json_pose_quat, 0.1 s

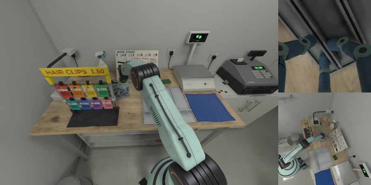R 662 -39 25, 8 13 -99, 42 -90 -9, 21, tips 0 -23 148, 11 7 146, -18 10 148. Base. Camera 39 167 678, 60 -37 -71, -52 -85 0
{"arm": {"position": [0.662, -0.039, 0.025], "rotation": [0.057, -0.974, -0.214, -0.055], "gripper": 0.021, "thumb": [0.000, -0.023, 0.148], "index": [0.011, 0.007, 0.146], "middle": [-0.018, 0.010, 0.148]}, "base": [0.000, 0.000, 0.000]}

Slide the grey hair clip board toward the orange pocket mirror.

{"arm": {"position": [0.661, -0.019, 0.025], "rotation": [0.058, -0.982, -0.172, -0.061], "gripper": 0.007, "thumb": [0.000, -0.021, 0.146], "index": [0.002, 0.001, 0.141], "middle": [-0.017, 0.010, 0.148]}}
